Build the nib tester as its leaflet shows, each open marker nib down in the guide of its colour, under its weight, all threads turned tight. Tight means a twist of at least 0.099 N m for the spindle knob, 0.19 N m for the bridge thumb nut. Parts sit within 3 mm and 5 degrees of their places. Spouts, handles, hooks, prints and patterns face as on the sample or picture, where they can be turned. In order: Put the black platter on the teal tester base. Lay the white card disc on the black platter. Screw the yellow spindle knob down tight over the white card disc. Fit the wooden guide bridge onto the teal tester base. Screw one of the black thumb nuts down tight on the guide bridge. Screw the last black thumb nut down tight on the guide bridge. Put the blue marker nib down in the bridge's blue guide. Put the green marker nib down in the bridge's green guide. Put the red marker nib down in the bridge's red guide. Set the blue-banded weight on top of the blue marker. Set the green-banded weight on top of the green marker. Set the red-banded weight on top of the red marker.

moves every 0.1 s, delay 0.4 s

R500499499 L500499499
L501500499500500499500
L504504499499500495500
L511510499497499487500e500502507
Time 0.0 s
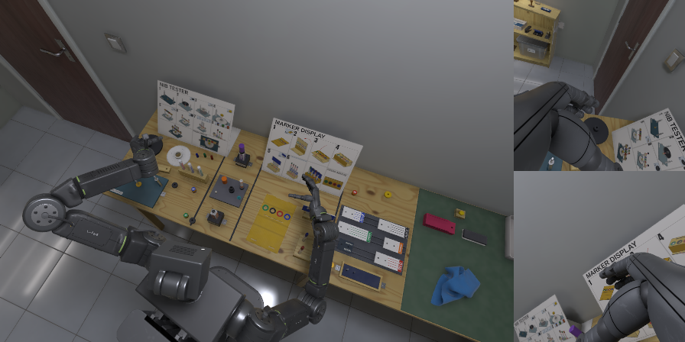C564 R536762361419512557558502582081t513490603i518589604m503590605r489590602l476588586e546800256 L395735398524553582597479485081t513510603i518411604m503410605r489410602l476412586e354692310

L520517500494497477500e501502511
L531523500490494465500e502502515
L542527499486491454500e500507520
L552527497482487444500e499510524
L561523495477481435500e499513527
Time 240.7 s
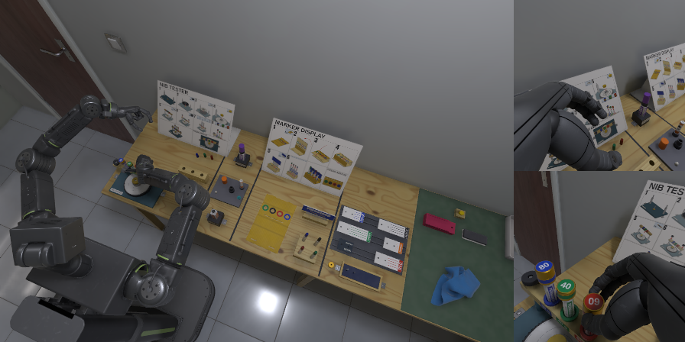C564 R360803403445583505508500600019t513523604i520555605m505554605r492535550l482534545e442738339 L382752424553576463442500419041t513487605i520434606m505434605r491466555l482468550e292743374

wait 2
Rt501504499
R501499498500499500500t500501500i500499500m500499500
Rt500499500i500501500m500501500
R501499499500498500500t500499500i500502500m500502500
Rt500498500i500503500m500502500
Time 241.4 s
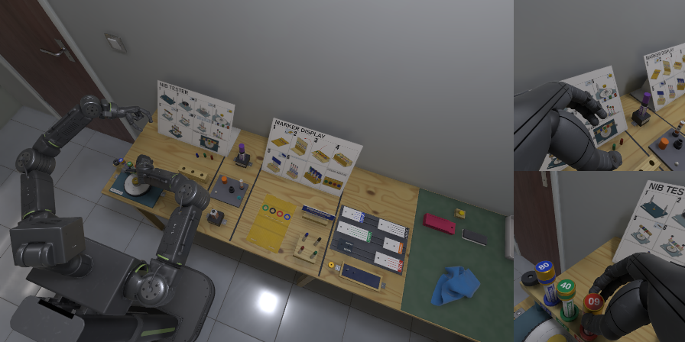C564 R360803403445583505508500600019t513523604i520555605m505554605r492535550l482534545e441738339 L382752424553576463442500419041t513487605i520434606m505434605r491466555l482468550e292743374

Rt500498500i500503500m500503500
R500500498t500496500i500504500m500505500r500500501l500500501
Rt500497500i500504500m500505500r500500502
Rl500500502
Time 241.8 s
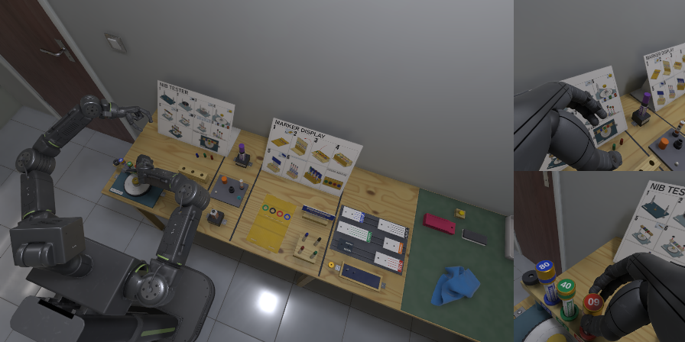C564 R360803403445583504506500600023t513521604i520556605m505556605r492535550l482534545e441738339 L382752424553576463442500419041t513487605i520434606m505434605r491466555l482468550e292743374

Rl500500502
Rr500500502l500500502
hold
R502497498l500500501
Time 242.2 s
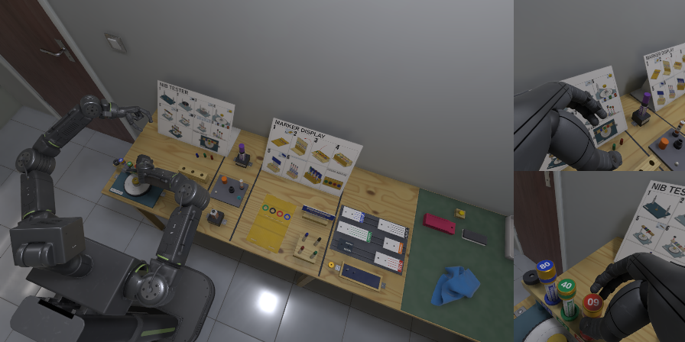C564 R360803403445583503506500600031t513518604i520561605m505561605r492535551l482534546e441738339 L382752424553576463442500419041t513487605i520434606m505434605r491466555l482468550e292743374

R504492498r499500502l500500501
R508483499
R513473501
R517464507500501502500r500499501e509472493
R519458518501502505500e505470493
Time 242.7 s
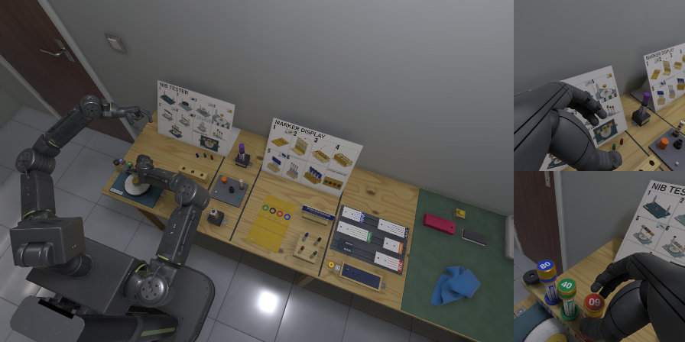C564 R360802403445583503506500600032t513517604i520561605m505562605r492535553l482534549e442737339 L382752424553576463442500419041t513487605i520434606m505434605r491466555l482468550e292743374

R518457527501502508500e503479495
R516460531501502508500e503491497
R512467527501502507500e502501500
R509477519501501505500e501504501
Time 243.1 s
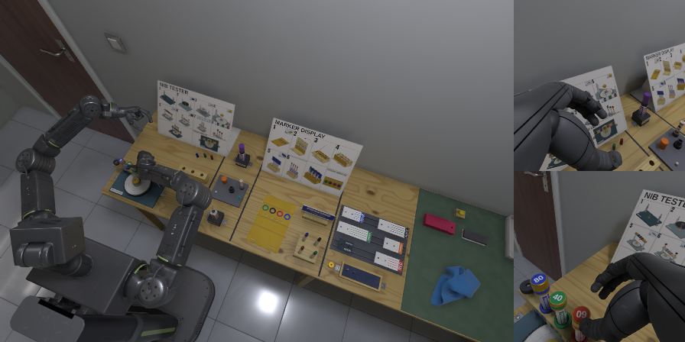C564 R365792405443582504507500600032t513517604i520561605m505562605r491534555l482534549e445729337 L382752424553576463442500419041t513487605i520434606m505434605r491466555l482468550e292743374

R506486511501501504500e500503501
hold
hold
R501499498500500500500
